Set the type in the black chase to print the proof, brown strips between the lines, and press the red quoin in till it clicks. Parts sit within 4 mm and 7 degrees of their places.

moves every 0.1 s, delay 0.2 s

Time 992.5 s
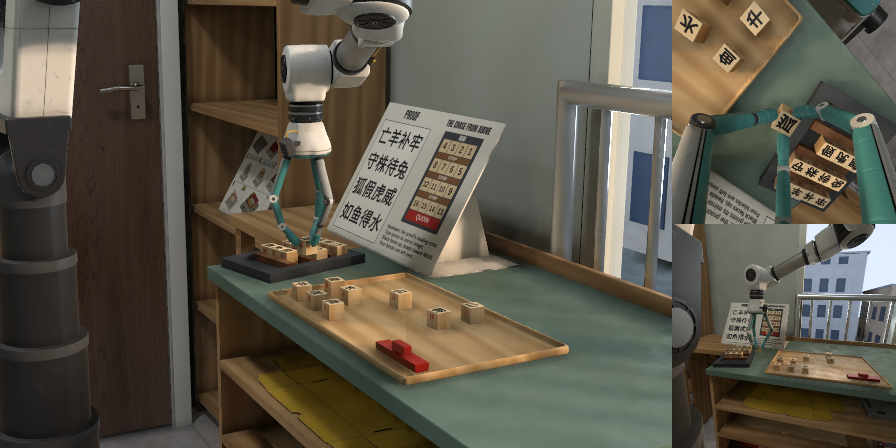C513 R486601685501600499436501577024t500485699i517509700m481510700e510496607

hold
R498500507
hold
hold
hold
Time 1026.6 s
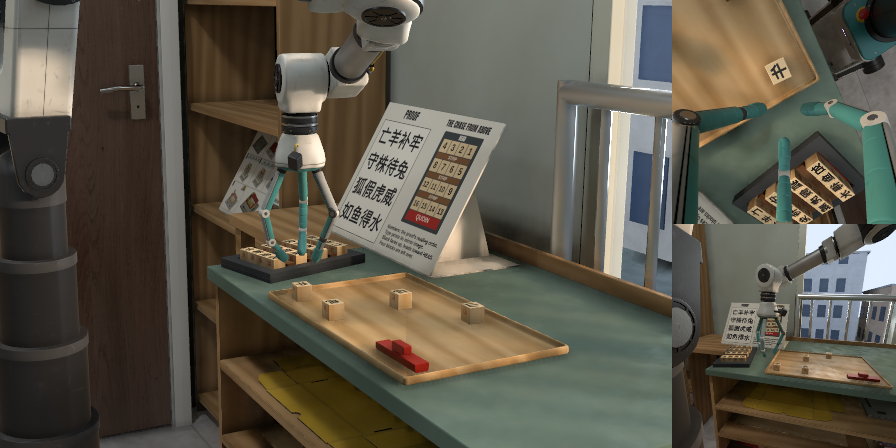C513 R485603663499600502414498551045t500471699i525514699m475515700e514493585

R533498427499473500500e487490423
R533499427499473499500e482490425
R532500427499473499500
R532500427499473499500
R532500427499473499500
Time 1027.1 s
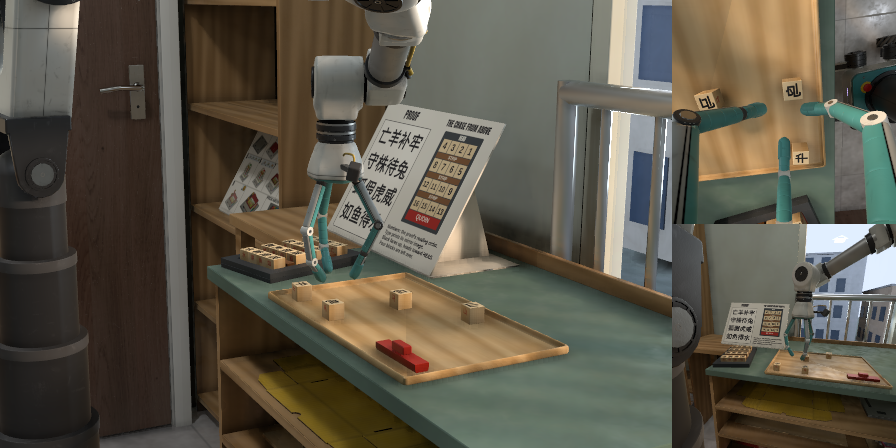C513 R500603632499600501401499515045t500471699i525514699m475515700e511488553

R532502426499473499500
R532502429499474499500
R530503432499475499500
R526504441499478499500
R521505452499482500500
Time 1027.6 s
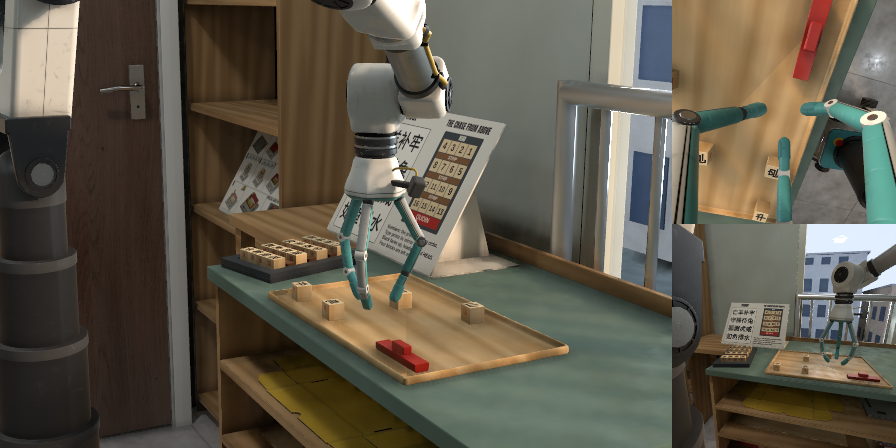C513 R514604601500600501403500476045t500471699i525514699m475515700e498487525

R514504468499488500500
R508502483
R502500493500497499500
hold
R498498500
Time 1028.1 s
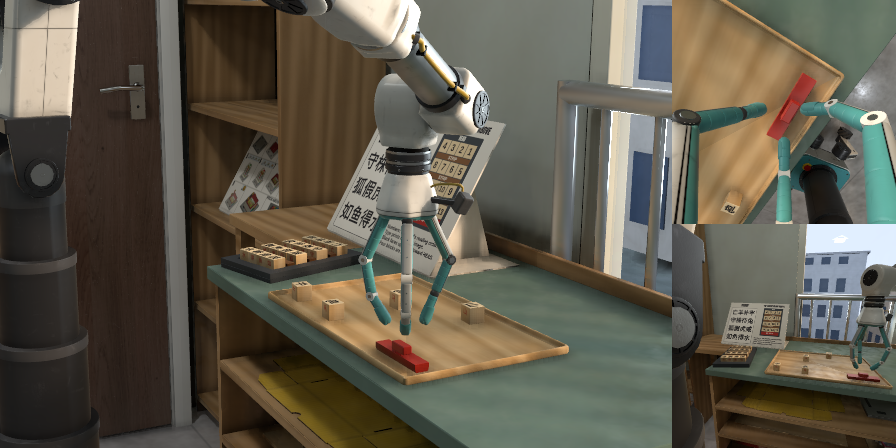C513 R523606583500600500411500454045t500471699i525514699m475515700e489488514

hold
hold
hold
R494486502t500494500i506503500m494503500
R489474503t500493500i507504500m493504500
R484462504m494503500
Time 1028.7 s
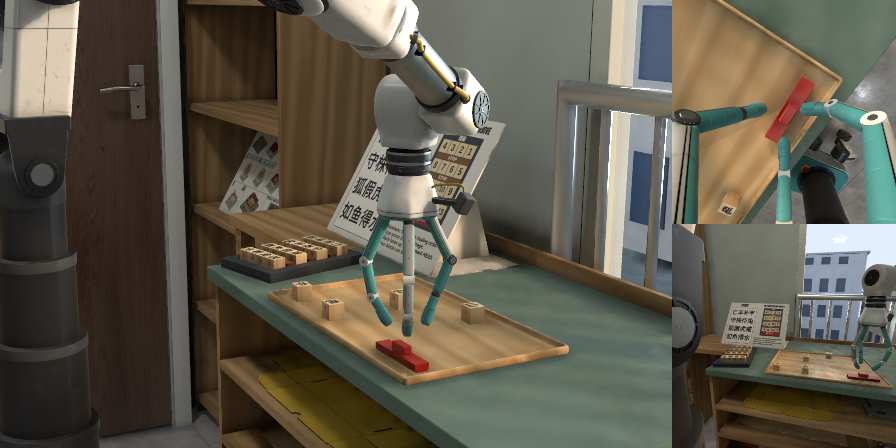C513 R523606582500600500412500453045t500471699i525514699m475515700e488488513

R481459504
R481463504
R484471503499500501500
R489482502
hold
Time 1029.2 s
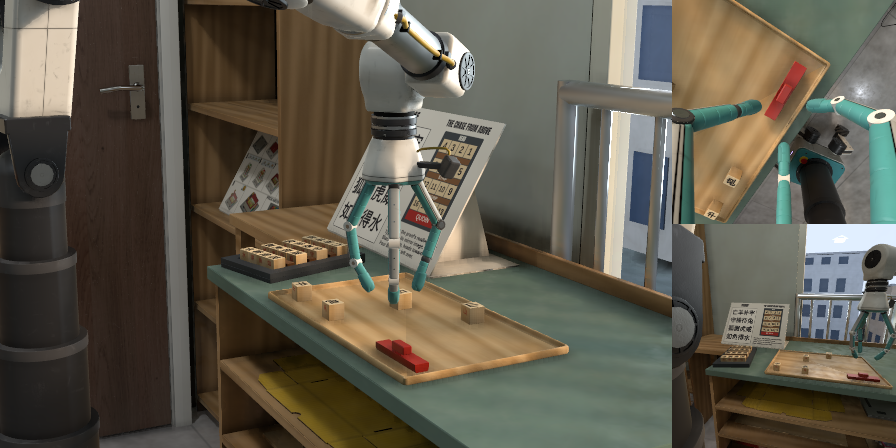C513 R518593583501600501412501453059t500464699i531518699m469518700e483487508

hold
hold
hold
R507513499t500504500i496498500m505497500
R514529497
R520544496t500504500i496498500
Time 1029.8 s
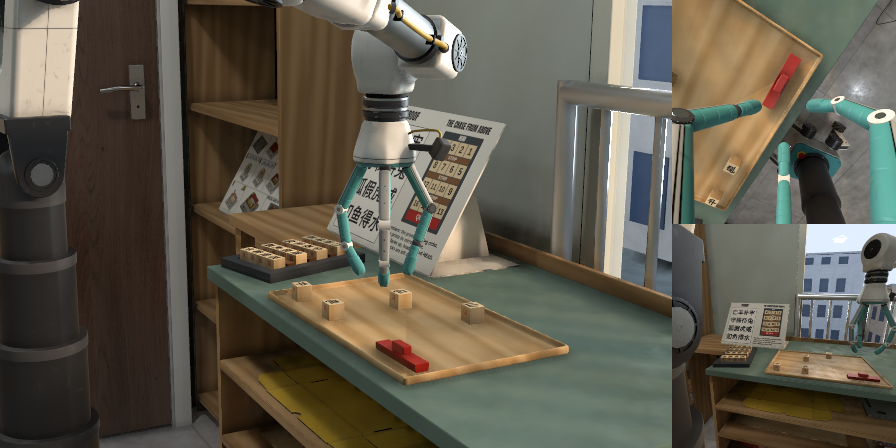C513 R515589584500600500411500453059t500464699i532518699m469518700e482487507

R521548496t500504500i496498500m503498500
R515536497i495497499m505497499
R507519498t500501500i498499500m501499500
Rt500502500i497498499m503498499
R499500500t500501500i501500500m498501500
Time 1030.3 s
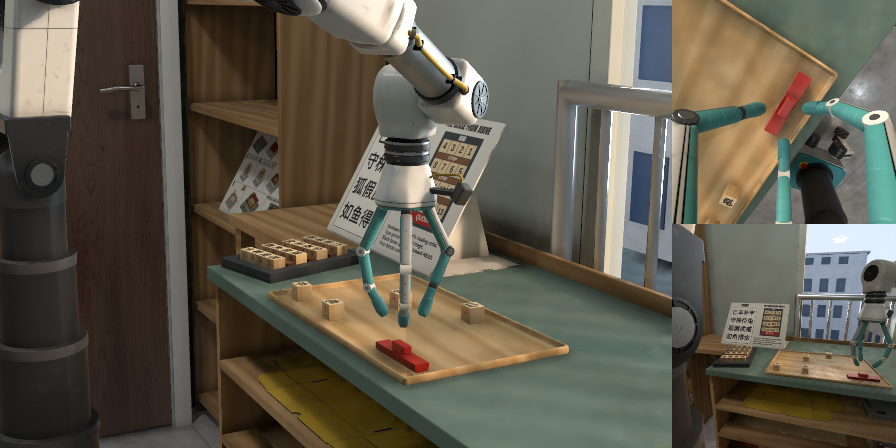C513 R522604582499600499411499453046t500470699i526515699m475514700e488489513

Rm499501500
Ri501501501
R499502501
R498509500500501499500
R498514500
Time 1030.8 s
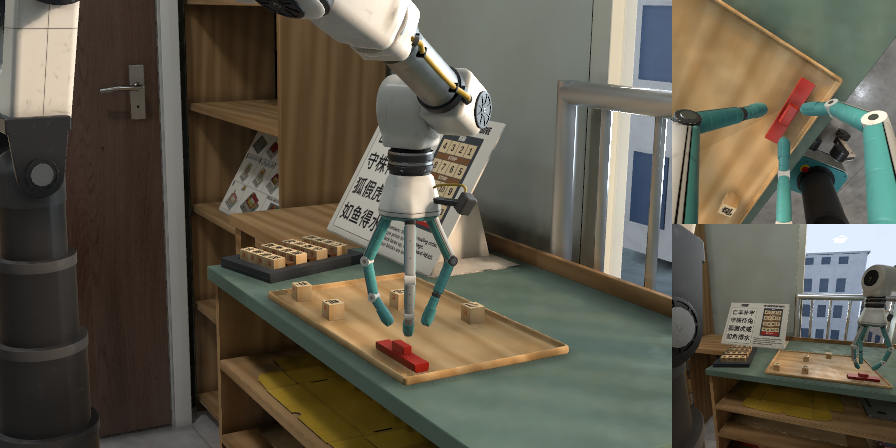C513 R523606582500600500411500453044t500472699i525514699m475514699e488489513

R498516500
R498514501t500504500i495497500m504498500
R499511500
R499507500t500504500m504498500
Rt500504500i495497500m499500500
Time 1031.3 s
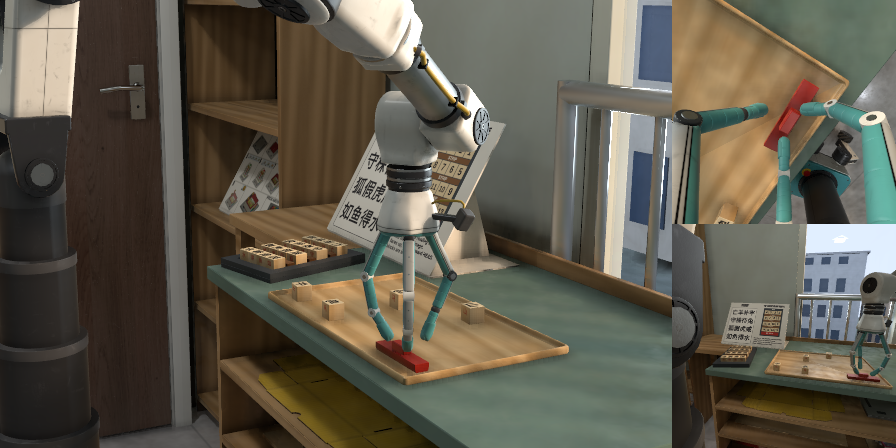C513 R523612582500600500411500454040t500474699i523513700m477513699e490490515

Rt500504501i499500500
Rt500504500
Rt500504500
Rt500505500
Rt500505500
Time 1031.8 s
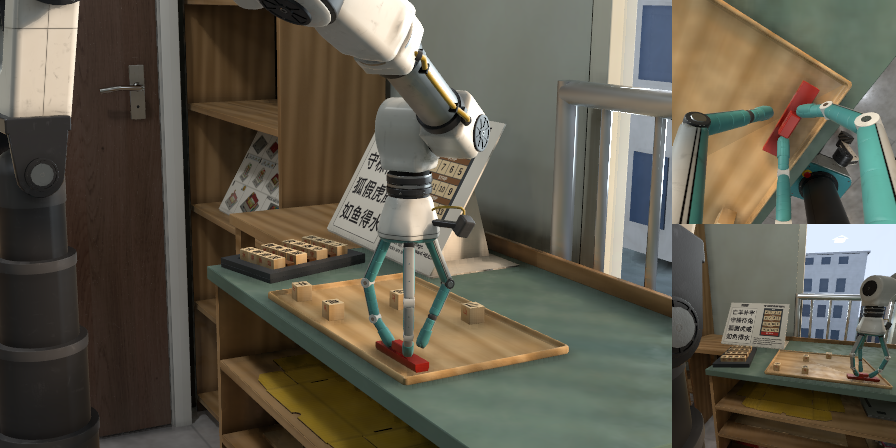C513 R523613582500600500411500454034t500480699i520512700m476513699e490491516

Rt500505500
Rt500505500
Rt500505500
Rt500505500
Rt500505500
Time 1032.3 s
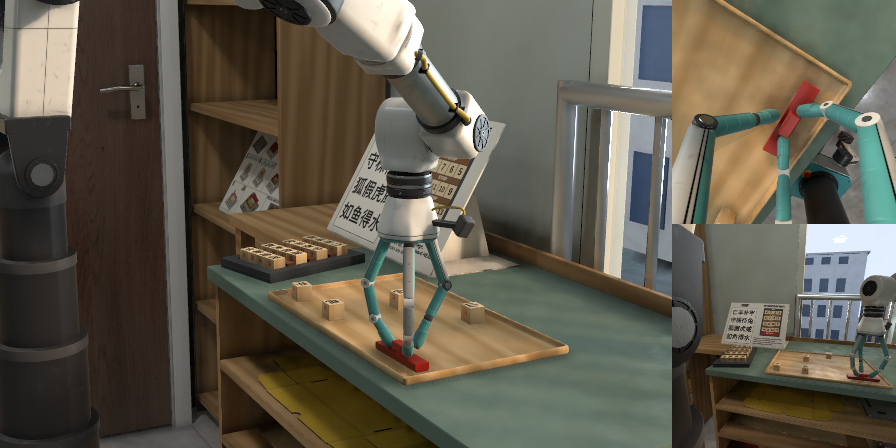C513 R523614582500600500411500454029t500488699i520512700m476513699e490491516

Rt500505500
Rt500505500
Rt500501500i497498499m502499500
Rt500502499i493496498m506497499
hold
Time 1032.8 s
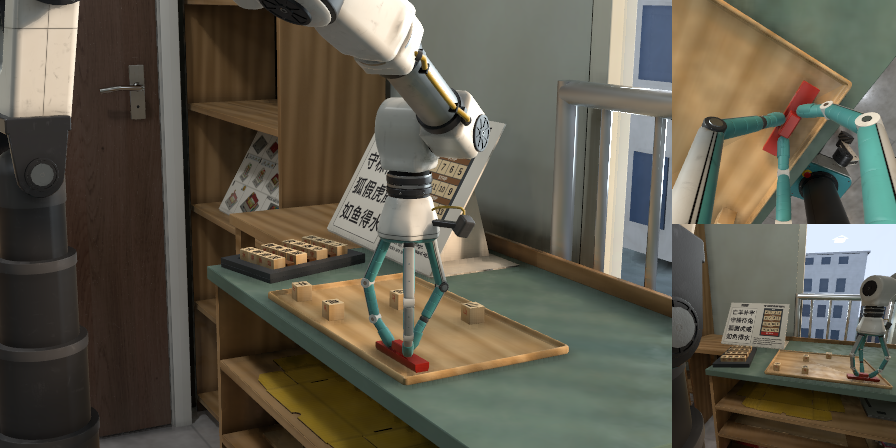C513 R523613582500600500411500454024t500496699i520512700m477513699e490491516

R498492501t500503498i493496498m506497498
R498484501t500503499i494497499m506498499
R499474501
R497468502500499500500
R492472512500490500500e498493497
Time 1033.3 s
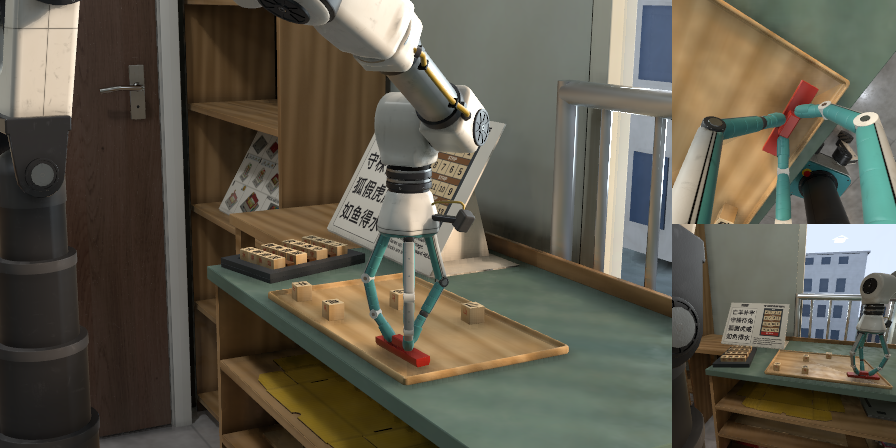C513 R523611582500600500411500454021t500496699i519510700m478512699e490490515

R484479526500478501500i493499498m506497498e507494507
R474487543499463501500e520495522
R467491557499452501500e529496535
R462493565499445500500m506499498e534497545
R460494568500442500500e535498553
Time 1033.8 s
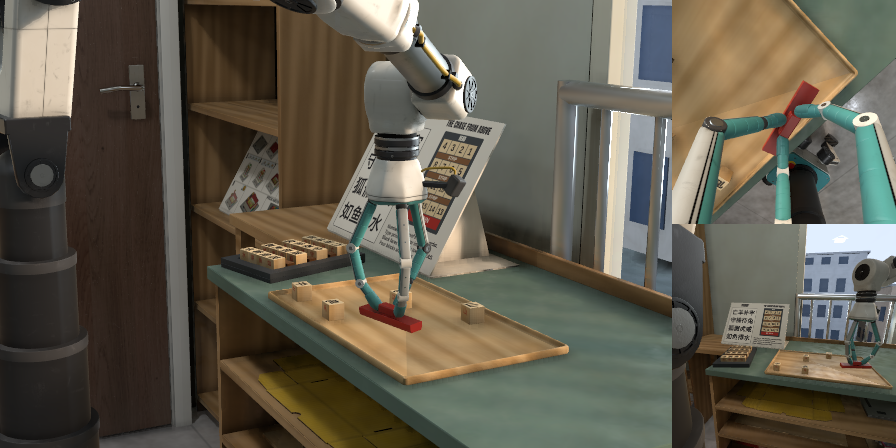C513 R518602591500600500427500432020t500497699i519510700m478511699e490488516

R459495569500441500500
R459496568500441501500
R459497568499441501500t500501500
R459498568500441500500m507498499e525500574
R459499569500440500500e521499577
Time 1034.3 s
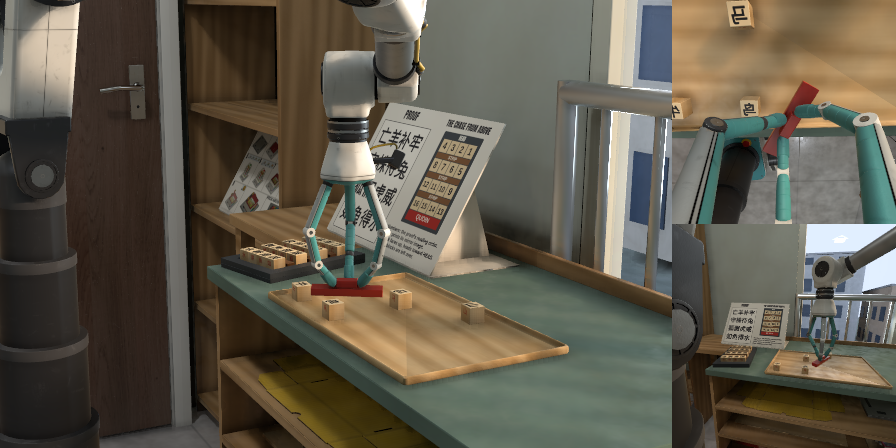C513 R502600619500600499502499400020t500497699i519510700m477512699e505487539

R458500568500440500500e515500580
R458501568500441500500e509503580
R459501568500441500500e503502580
R459501568501441500500
R459501568501441500500
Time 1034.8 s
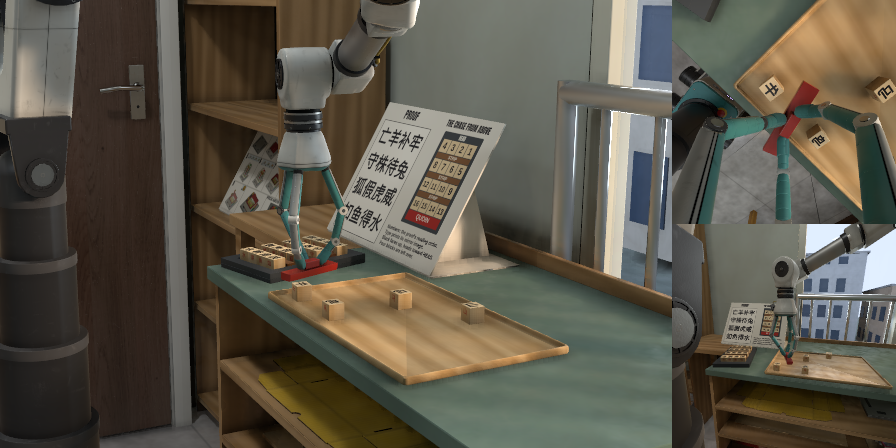C513 R486601648502600498577498436020t500496699i519510700m478512699e514487573

R459503568501441499500
R460504567501441499500i493499498m507499499
R461505564501443499500
R464505559501447500500
R470506549501456500500
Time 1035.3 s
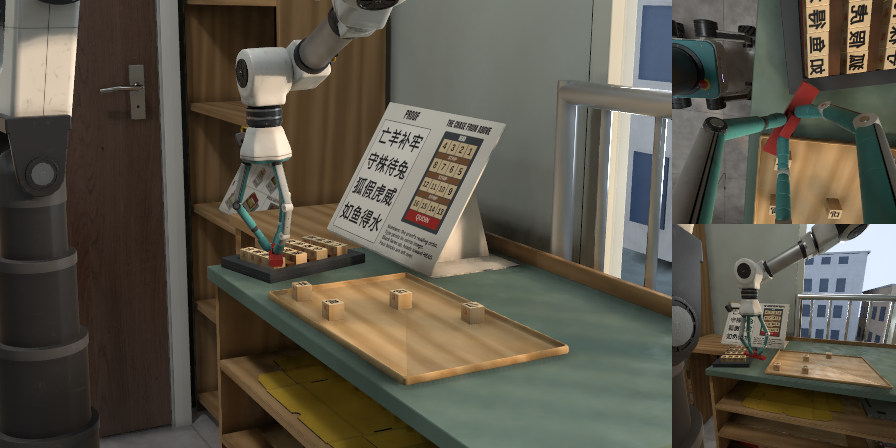C513 R469602676503600501599497516021t500497699i519510700m478512700e511489606

R477506537501467500500
R486505522501480500500
R493502511
hold
hold
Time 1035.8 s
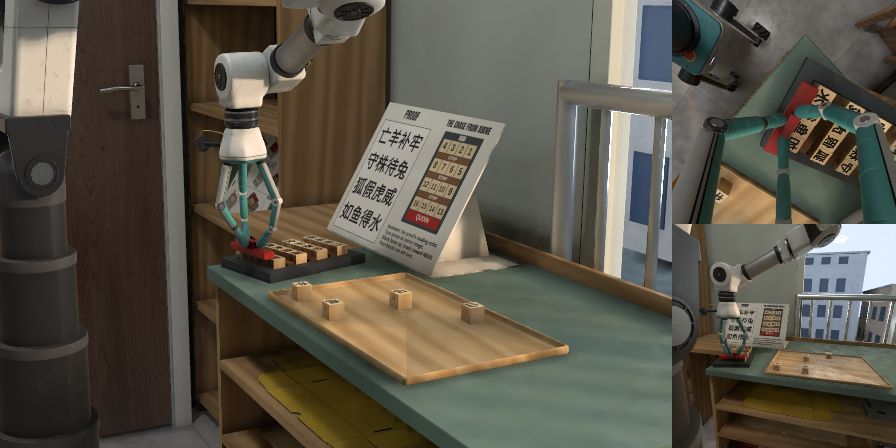C513 R459605693502600502577497564021t500497699i519510699m478512700e503493625

hold
R497505500501502497500m507498498
R496511500501503495500e494500511
R495513500502503494500
R497510500503501494500
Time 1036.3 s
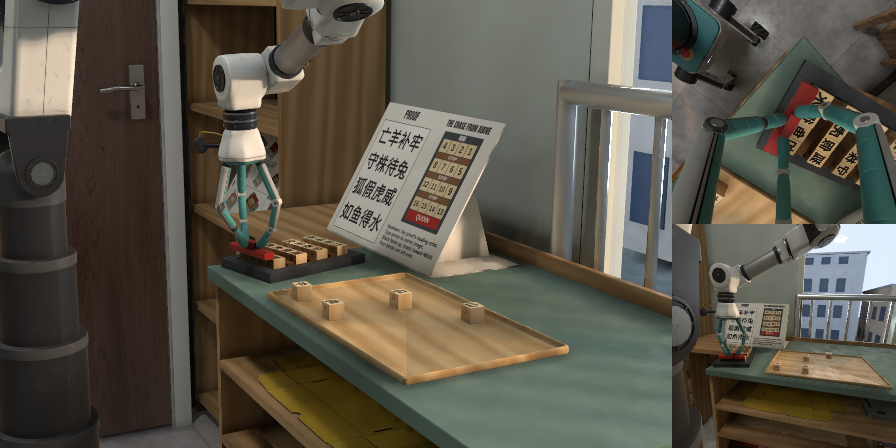C513 R459606694503600503577495564020t500497699i519510699m478512700e502493626

R500505502
R503502503
R505500505
R506499506500500499500
R506499506
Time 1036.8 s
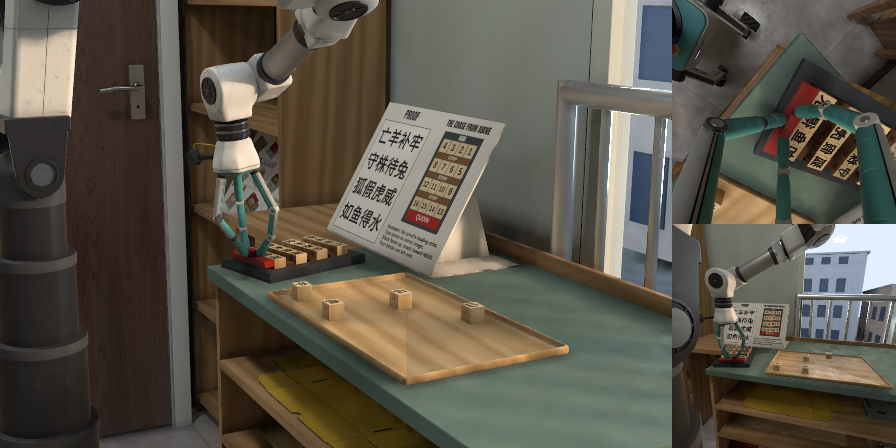C513 R459609694509599506577489562020t500497699i519510699m478512699e500493629

R506499506
R506499506
R505499506t500500499
R504499505
R503499504
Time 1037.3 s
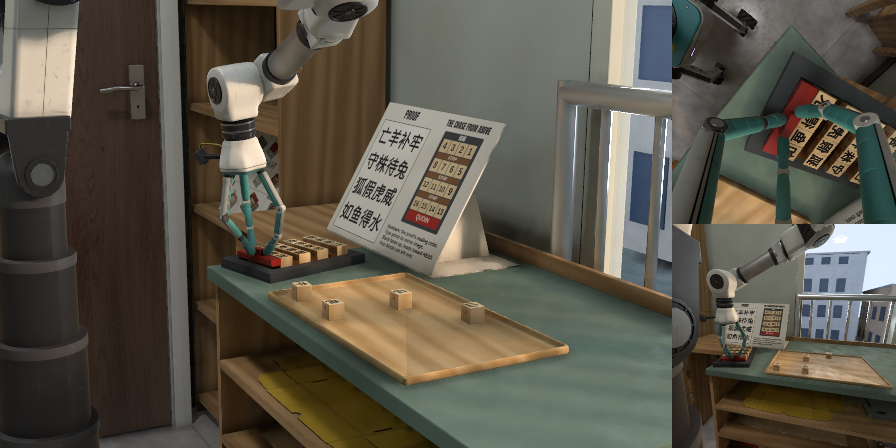C513 R462609697510599506577489562020t500497699i519510699m478512699e500493629

Rt500501500
hold
R499499500499500501500
R497499499499500502500
hold
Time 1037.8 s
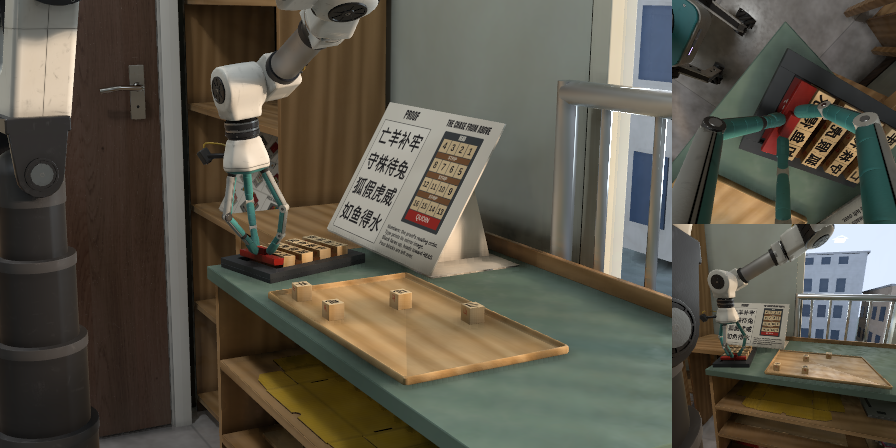C513 R463609698510599506577489562021t500496699i519510699m478511699e500494630

R497499499499501501500
hold
hold
hold
R499500500497499499500
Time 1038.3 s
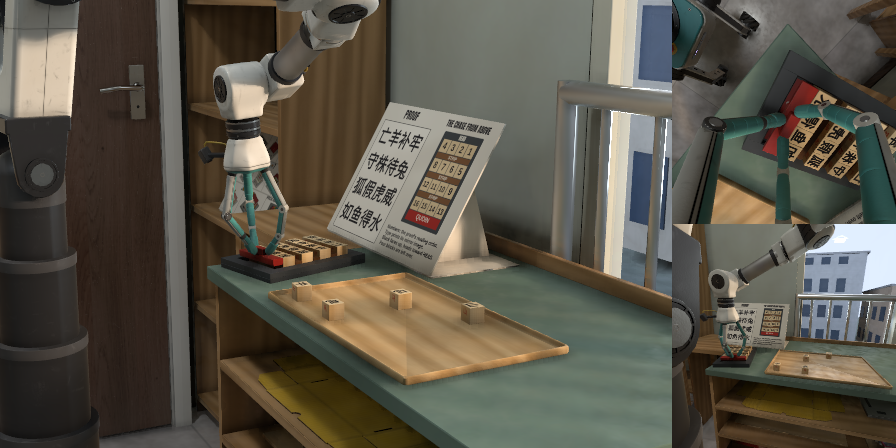C513 R463609697508600504578491562021t500496699i519510699m478511699e500494629

R500501500494498499500
R499502501493499498500
R498503502494499497500
R496503502
R496503503
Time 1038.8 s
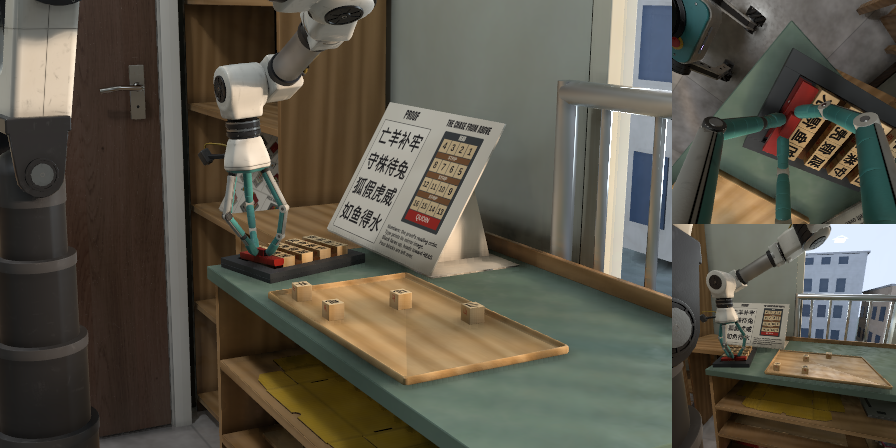C513 R463610697509600499577494563021t500496699i519510699m478511699e499495632

R497503502501500500500
R499503500503500502500
R500504498505500504500
R501504497506500505500
hold
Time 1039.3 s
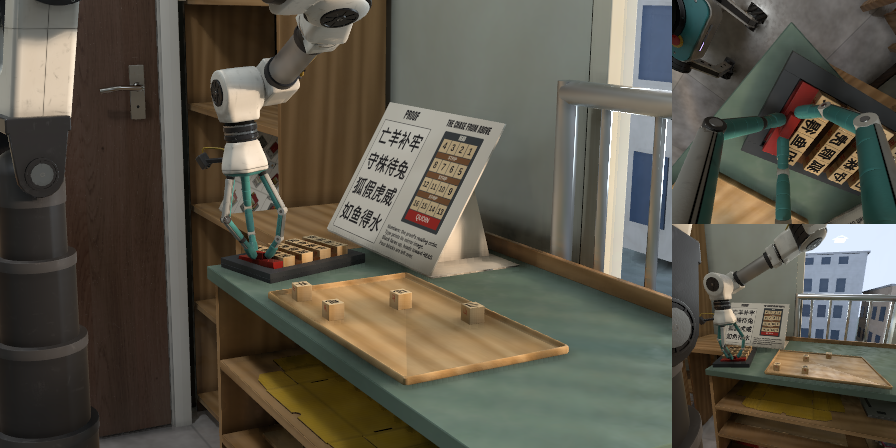C513 R463612698509600498577494564021t500496699i518510699m477512699e497496634

hold
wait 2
R500501501t500505498i488497497m514496496
R500503501t500511496i481493494m521493494
R499504500t500514494i478492492m524491492
R499506500
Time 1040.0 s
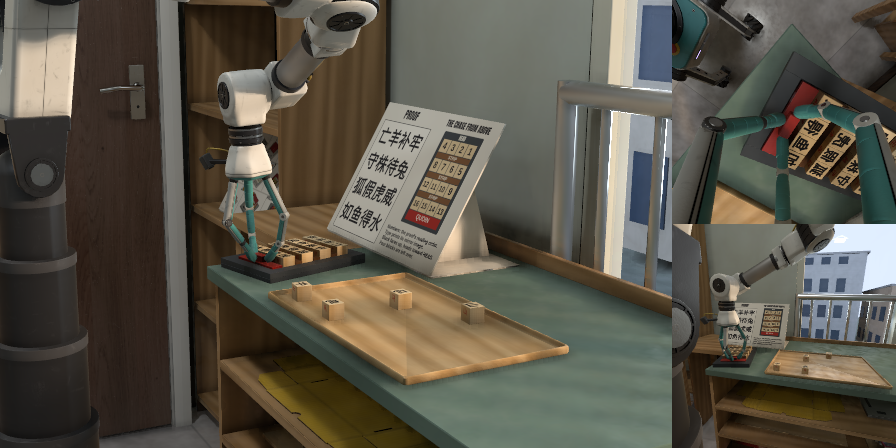C513 R463613697505600503577494563020t500496699i518509699m477511699e500497629

R500507500i478492493
R500508501
R500509501m524492493
R500511501t500513494i480489493m522490493
hold
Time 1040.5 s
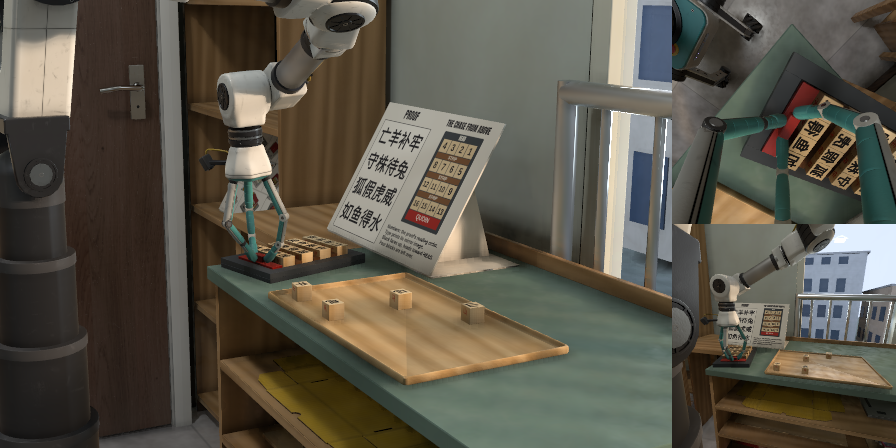C513 R463613697506600504577493563018t500497698i517509698m478510698e500497629

hold
hold
R500506500
R499502500
R499499500
R499497500
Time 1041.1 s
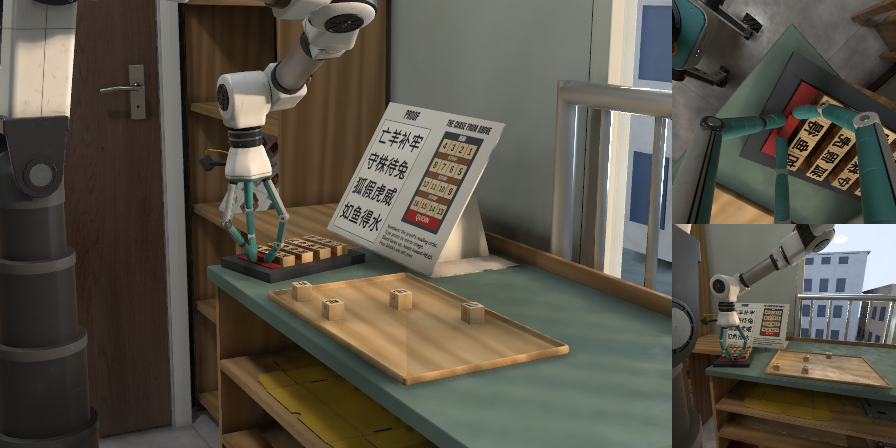C513 R463613697506600504577493563018t500496697i517508698m478509698e500498629

R499496500
R499495500
R499496500
hold
Rt500513495i478490492m521490493
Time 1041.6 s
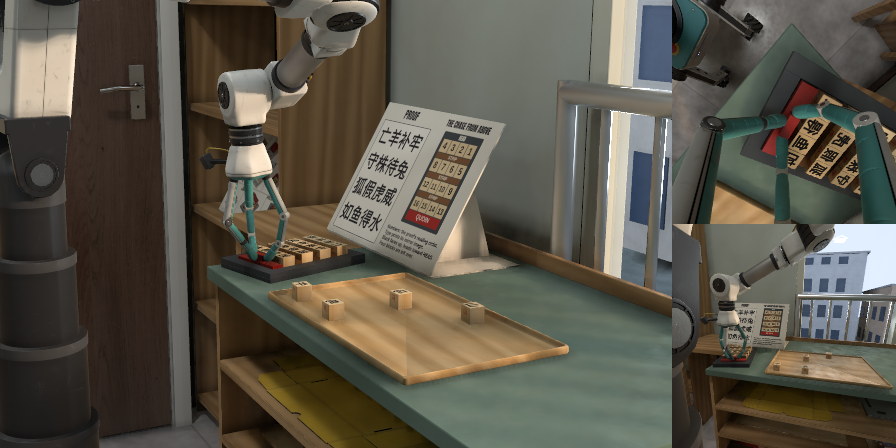C513 R463612697506600503577494563018t500497697i518508698m478510698e500497629

hold
hold
R499498500
hold
R499500501
R499502501
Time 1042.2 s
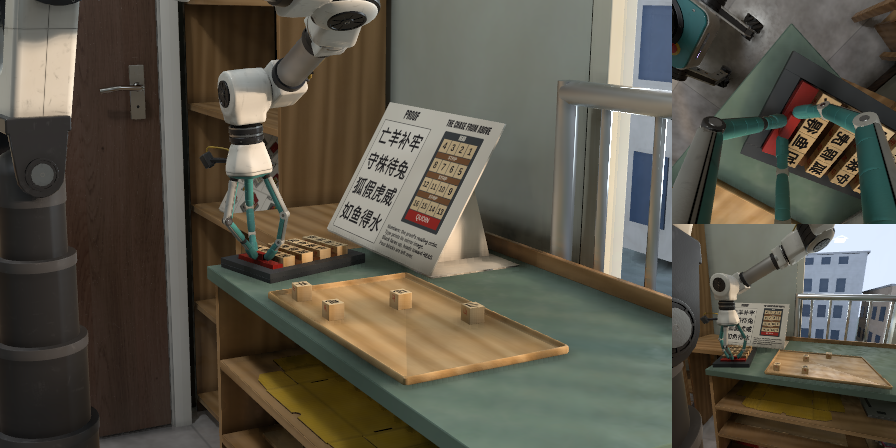C513 R463612697505600503577494563018t500498697i518508698m478510698e500497629

R499503500
hold
R499500500
Rt500513495i478491492m522490493
hold
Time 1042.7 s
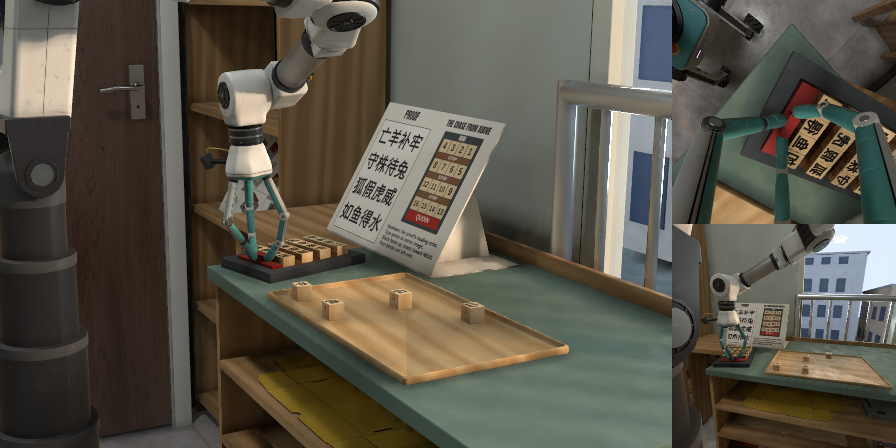C513 R463612697505600503577494563018t500497697i517508698m478510698e500497629

hold
R499501501
R499503501
R499504500
R499505500
R500506500
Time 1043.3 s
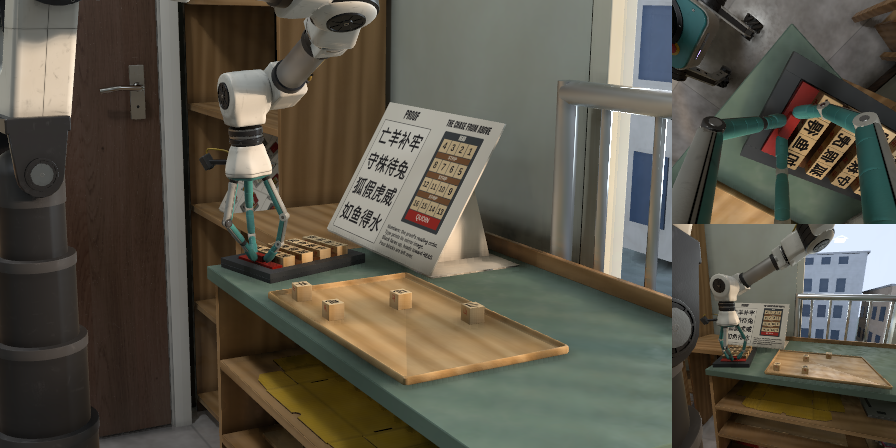C513 R463613697506600503577494563018t500497698i517508698m478509698e500497629

R500508500
R500509500
R500510500
Rt500514495i480490494m522491494
R500510500
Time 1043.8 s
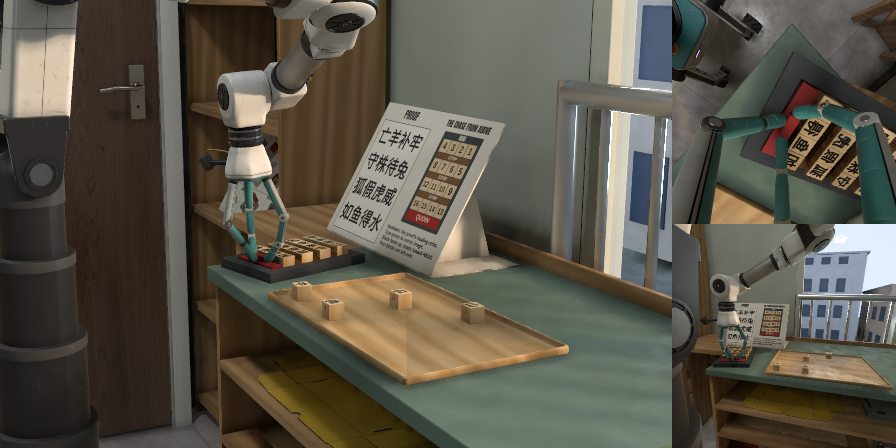C513 R463613697506600504577493563018t500497697i517508698m478509698e500498629

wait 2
R500506500
R500502500
R500499500
R500497500
R499496500
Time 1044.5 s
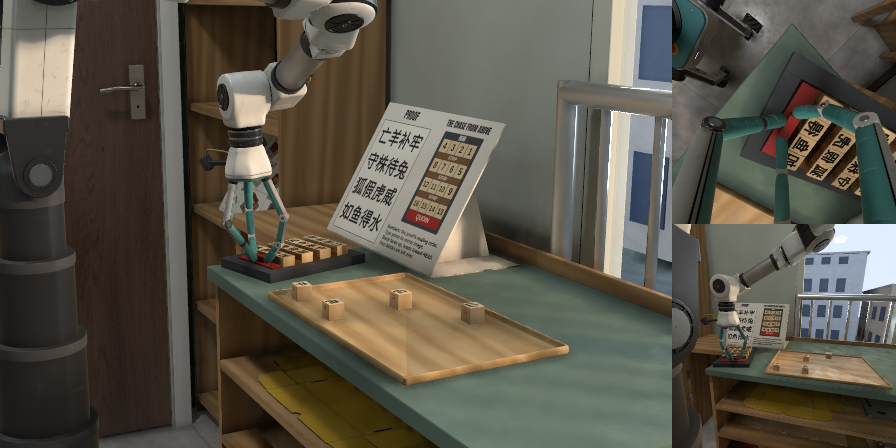C513 R463613697506600503577493563018t500497698i517508698m478509698e500498629

R499495500
hold
Ri478490492
Rm522489493
hold
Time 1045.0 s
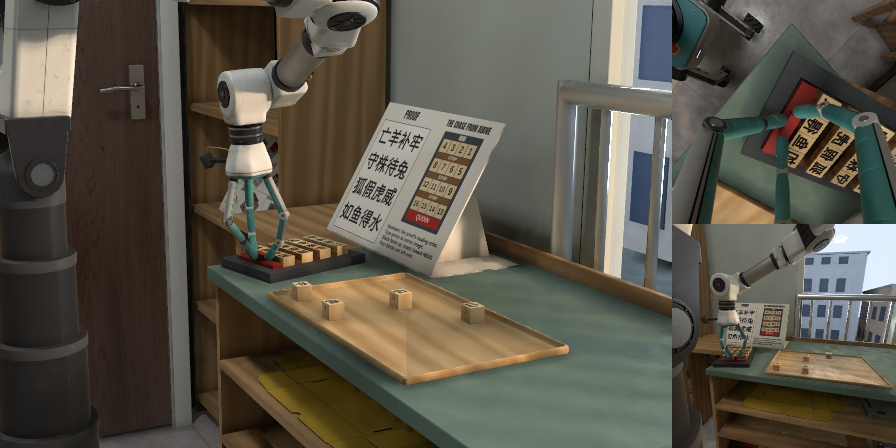C513 R463612697506600503577494563018t500498698i518509699m478510699e500497629

hold
hold
R499498500
R499500500
R499502500
R499503500
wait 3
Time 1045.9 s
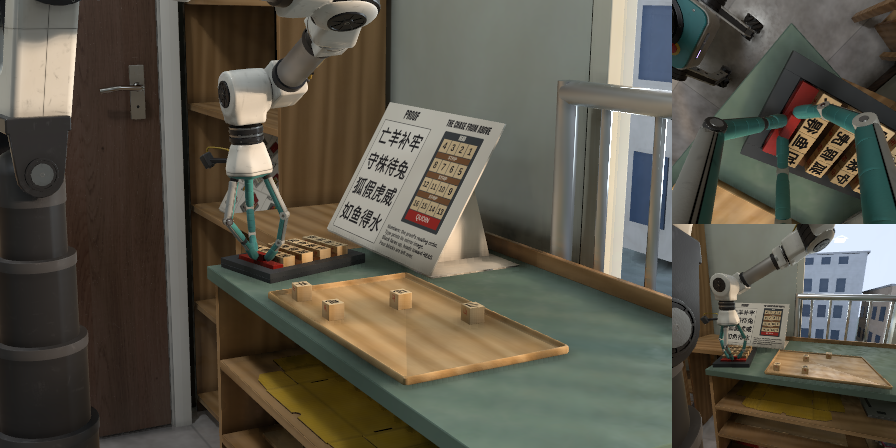C513 R463612697505600503577494563018t500498698i518509699m478510699e500497629

R499502501
R499503501
R499504501
R500505501
R500507500
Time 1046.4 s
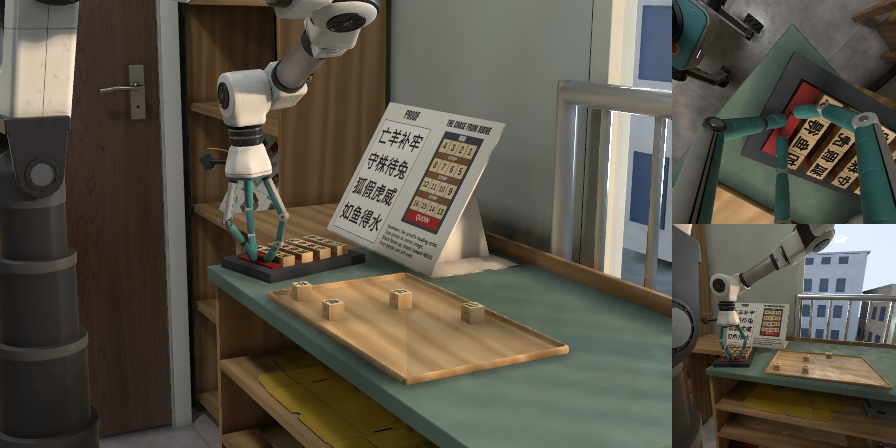C513 R463613697505600503577494563018t500498698i517508699m478510699e500497629

R500508500
R500509500
R500511500
hold
hold
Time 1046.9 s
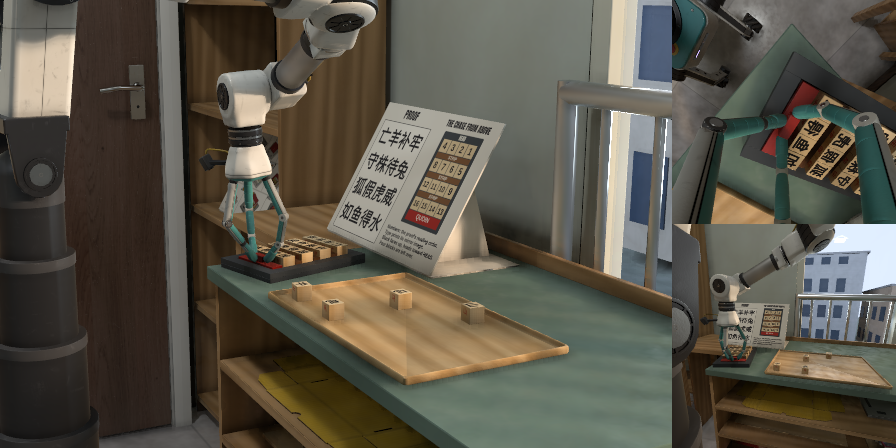C513 R463613697506600504577493563018t500498698i517508698m478510699e500498629

Ri480490493m522491493
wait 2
R500506500
R500502500
R500499501
R500497501
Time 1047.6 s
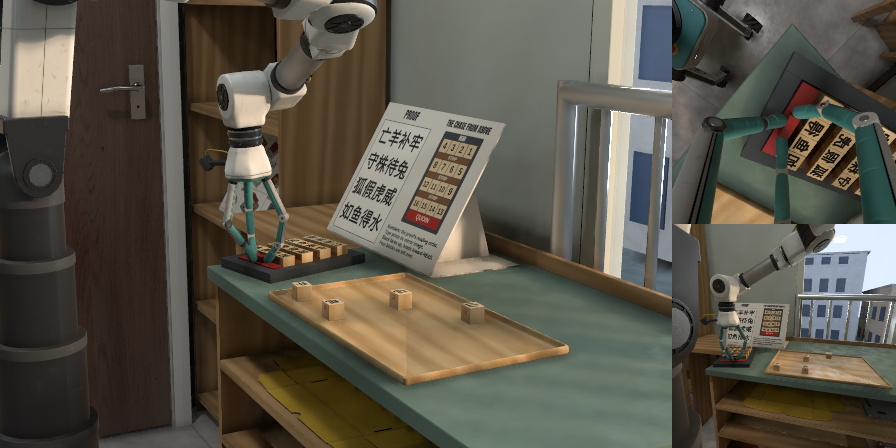C513 R463613697506600503577493563018t500497698i517508698m478510699e500498629

R500495500
R498494500
hold
hold
Ri478490492m521489493
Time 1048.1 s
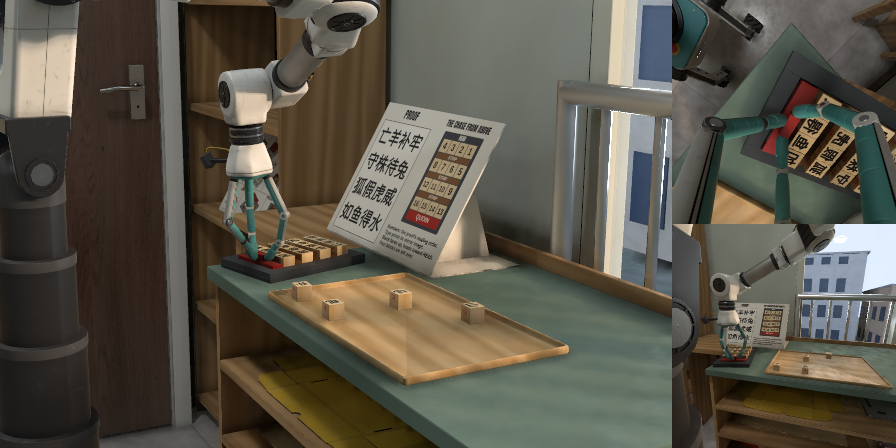C513 R463612697505600503577494563018t500498698i518508699m478510699e500497629

hold
hold
R499498500
hold
R499500500
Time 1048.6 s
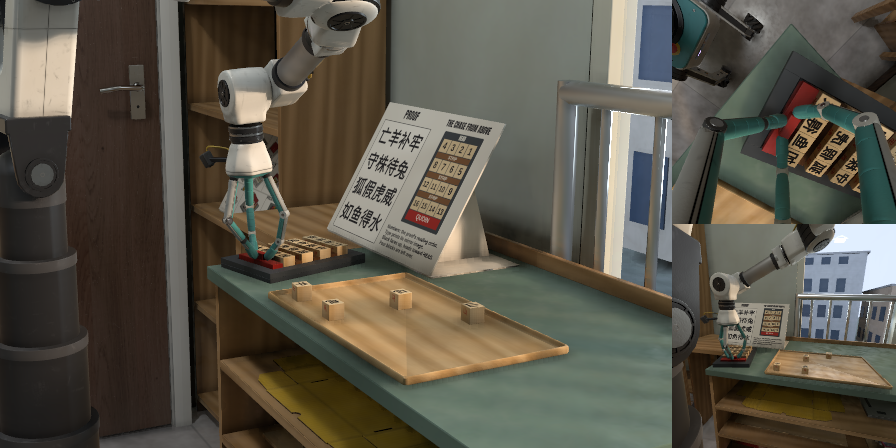C513 R463612697505600503577494563018t500498698i517509699m478510699e500497629

R499503500
hold
R499502500
hold
hold
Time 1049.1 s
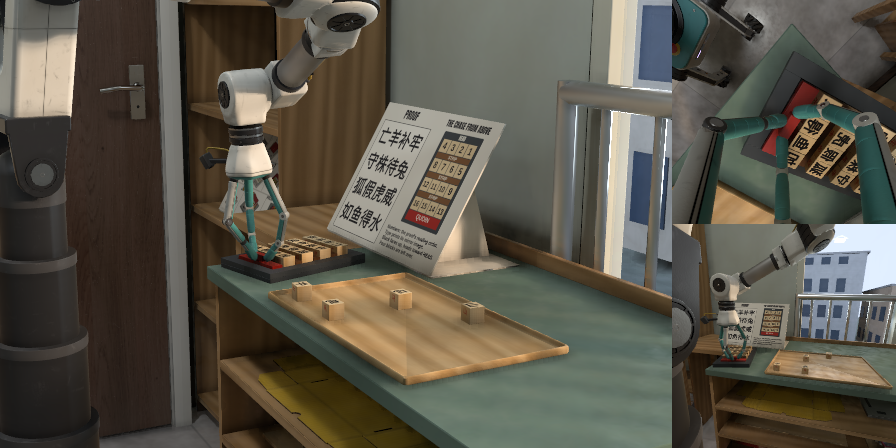C513 R463612697505600503577494563018t500498698i517508699m478510699e500497629

R499501501
R499503501
R499504501
R500505500
R500506500
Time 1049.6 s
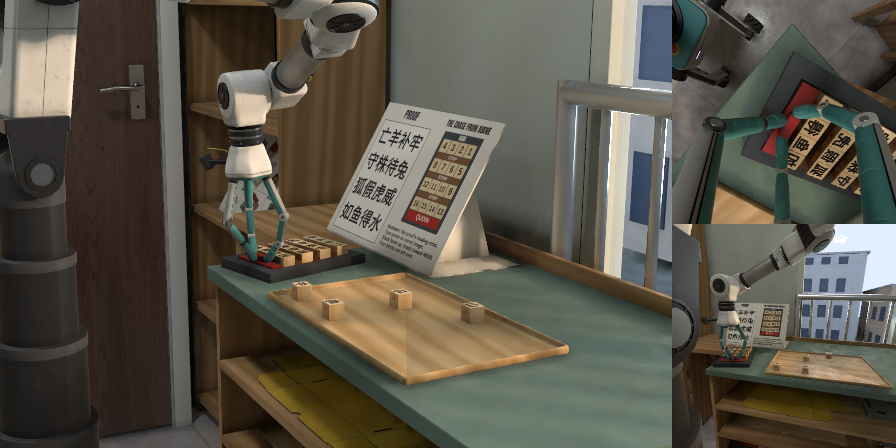C513 R463613697505600503577494563018t500498698i517508698m478510699e500497629

R500508500
R500509500
R500510500
hold
R500510500
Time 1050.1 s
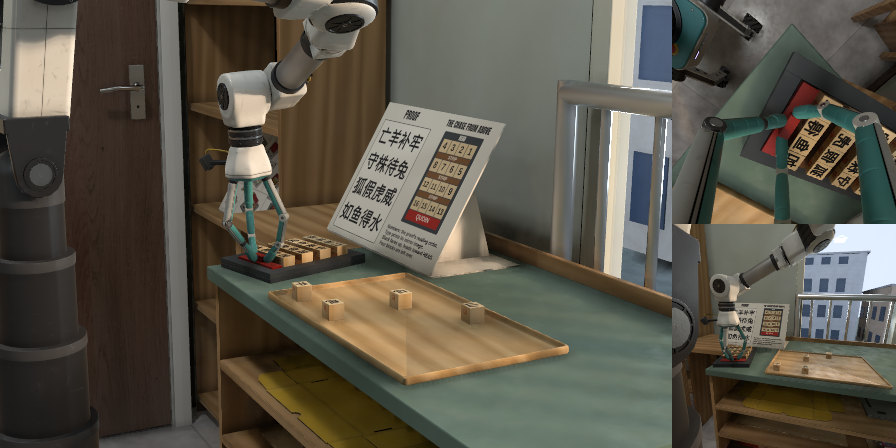C513 R463613697506600504577493563017t500498698i517508698m478510699e500498629

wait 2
R500506500
R500502500
R500499500
R500497500
R500495500
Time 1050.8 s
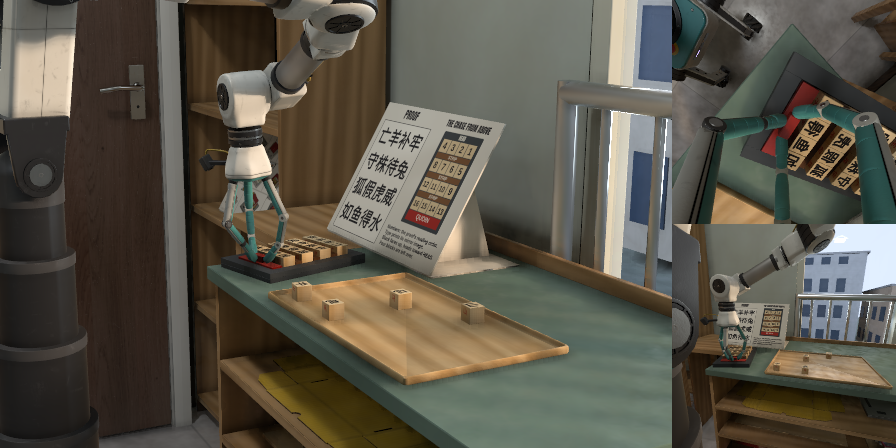C513 R463613697506600503577494563017t500497698i517508698m478509699e500498629

R499495500
R499495500
hold
hold
hold
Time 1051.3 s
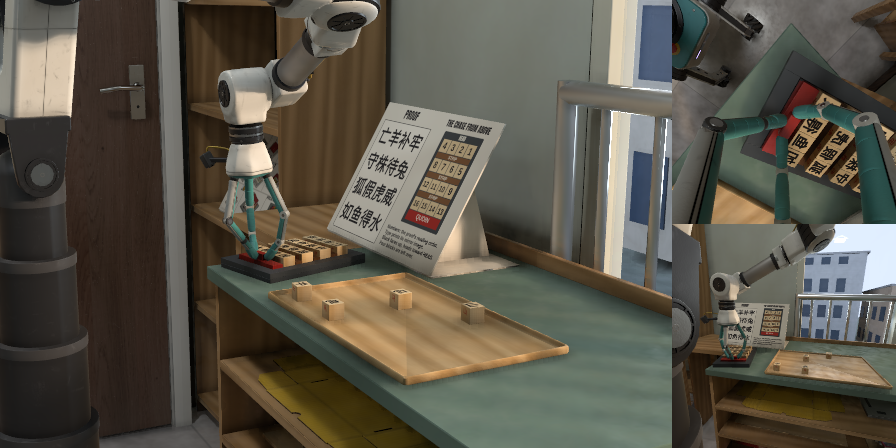C513 R463612697505600503577494563018t500498698i517508698m478510699e500497629

hold
hold
hold
R499501500
R499503500
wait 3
R499501501
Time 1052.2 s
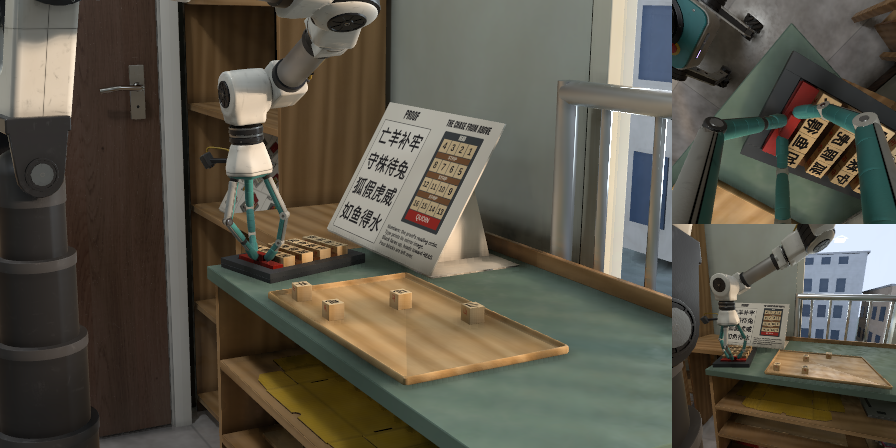C513 R463612697505600503577494563018t500498698i517508698m478510699e500497629

R499503501
R499504501
R500505500
R500506500
R500507500
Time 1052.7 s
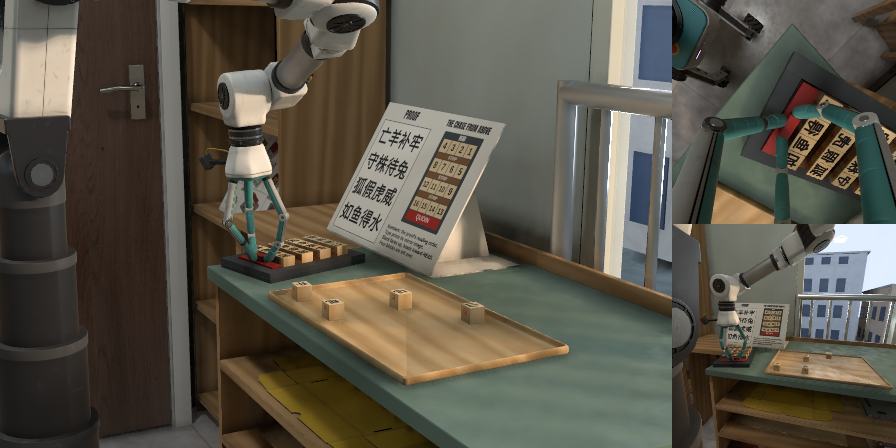C513 R463613697506600503577494563018t500498698i517508698m478510699e500498629

R500509500
R500510500
hold
R500510500
hold
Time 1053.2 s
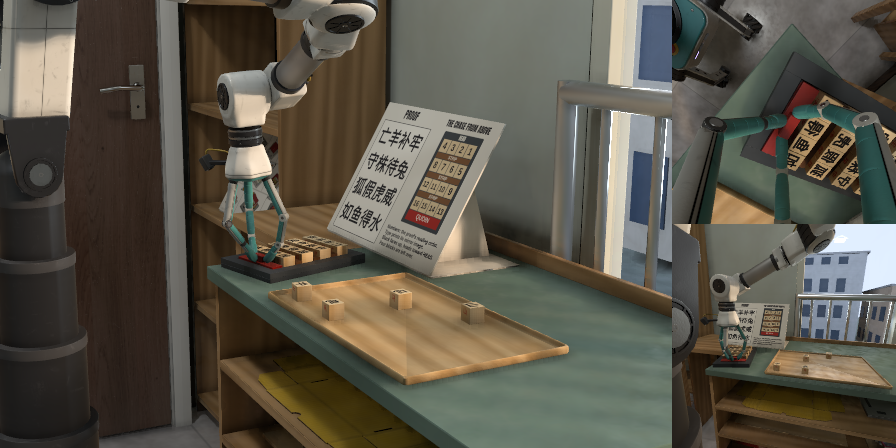C513 R463613697506600504577493563017t500498698i517508698m478510699e500498629

hold
R500505500
R500501500
R500499500
R500496500
R500495500e502494498
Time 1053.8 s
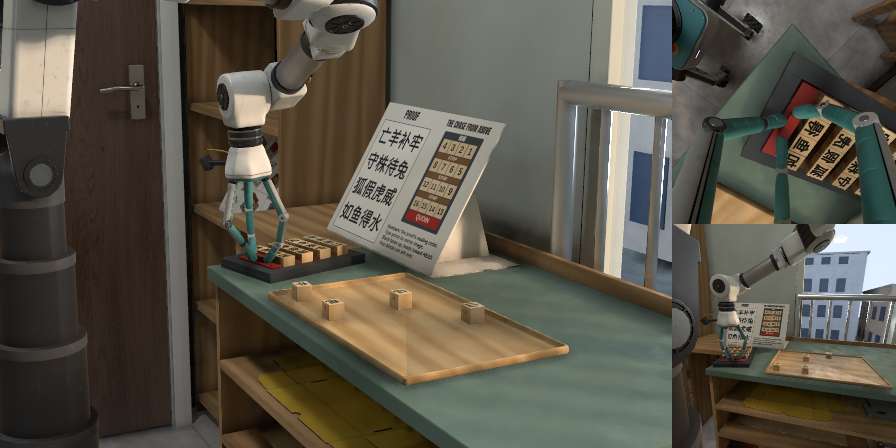C513 R463613697506600503577494563017t500497698i517508698m478509699e500498629

R499494500
hold
hold
hold
R498498500
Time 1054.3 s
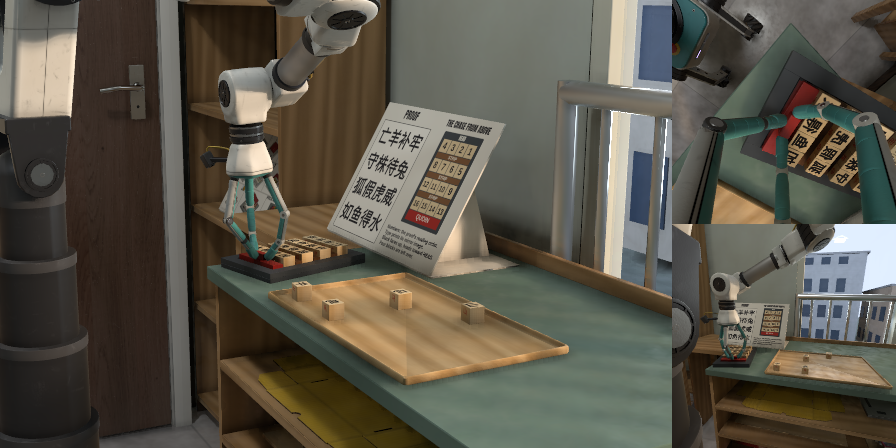C513 R463612697505600503577494563017t500498698i517509698m478510699e500496629

hold
R499500500
R499503500
hold
hold
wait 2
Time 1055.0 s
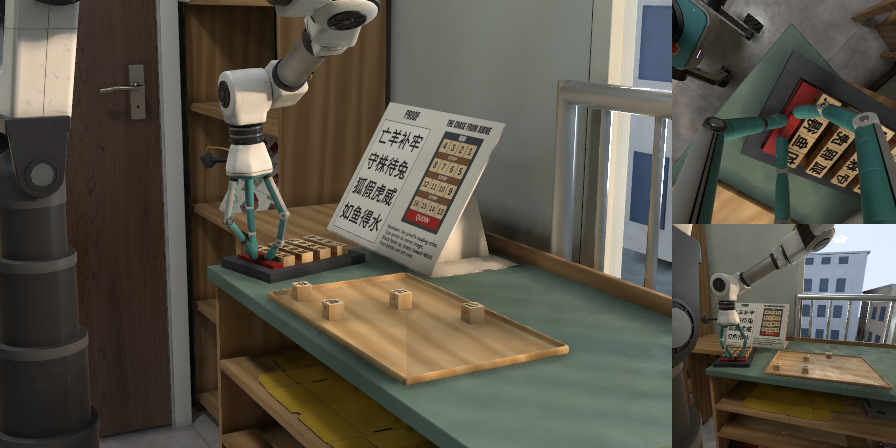C513 R463612697505600503577494563018t500498698i517508698m478510699e500497629

R500501501
R499503500
R499504500
R500505500
R500506501
R500507500
